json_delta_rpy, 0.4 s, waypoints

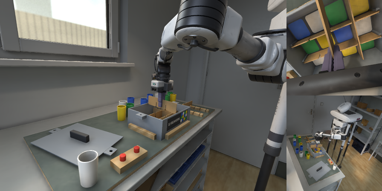R 622 -38 116, 0 0 -100, -43 -90 0, 2. Base. Camera 423 621 315, 40 -89 -22, -91 -42 4

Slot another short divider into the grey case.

{"arm": {"position": {"x": -0.2, "y": -0.5, "z": -28.9}, "rotation": {"roll": 0.0, "pitch": 0.0, "yaw": 8.8}, "grip": 0.00}}
